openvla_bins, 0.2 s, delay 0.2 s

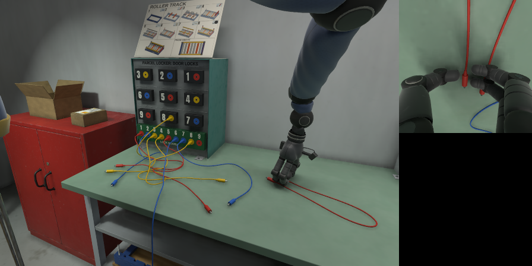R 338 188 918, -9 92 38, -73 20 -66, 21, tips 0 -23 159, 15 20 159, -15 21 160. Base. Camera 464, 1 -95 -31

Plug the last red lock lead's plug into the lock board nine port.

128 128 128 128 128 128 24 128 132 128 128 124 128 128 124 128 128 128 128
